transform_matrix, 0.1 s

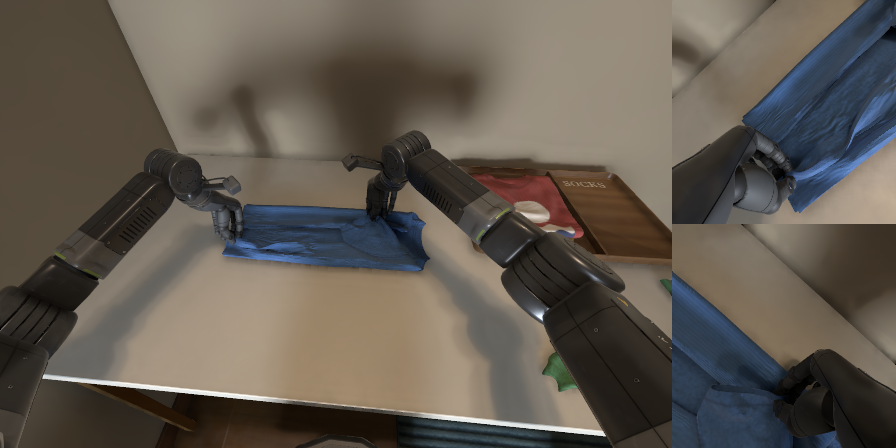R 640 -30 817, -26 5 -96, 95 17 -25, 0, tips 16 44 122, 22 57 126, 5 55 124, -13 51 121, -27 53 109. L 542 305 808, -34 -4 -94, -93 14 33, 0, tips 17 -43 122, 22 -58 125, 4 -57 125, -12 -51 121, -28 -53 109. Base. Head 6 41. Camera 121 10 1330, 68 7 -73, 10 -100 -1
right matrix: -0.156 0.953 -0.261 0.640 0.984 0.174 0.048 -0.030 0.091 -0.249 -0.964 0.817; gripper: 0.000; thumb: 0.016 0.044 0.122; index: 0.022 0.057 0.126; middle: 0.005 0.055 0.124; ring: -0.013 0.051 0.121; little: -0.027 0.053 0.109
left matrix: -0.123 -0.933 -0.339 0.542 -0.989 0.145 -0.039 0.305 0.085 0.330 -0.940 0.808; gripper: 0.000; thumb: 0.017 -0.043 0.122; index: 0.022 -0.058 0.125; middle: 0.004 -0.057 0.125; ring: -0.012 -0.051 0.121; little: -0.028 -0.053 0.109
base: 0.000 0.000 0.000
head: 0.098 0.722

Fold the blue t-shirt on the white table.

right matrix: -0.154 0.952 -0.264 0.645 0.984 0.172 0.045 -0.031 0.089 -0.252 -0.964 0.813; thumb: 0.017 0.059 0.115; index: 0.020 0.044 0.121; middle: 0.005 0.050 0.122; little: -0.028 0.053 0.109
left matrix: -0.123 -0.929 -0.348 0.544 -0.989 0.144 -0.037 0.304 0.085 0.340 -0.937 0.806; thumb: 0.017 -0.057 0.116; index: 0.021 -0.045 0.120; middle: 0.004 -0.052 0.123; ring: -0.012 -0.051 0.122
head: 0.100 0.723
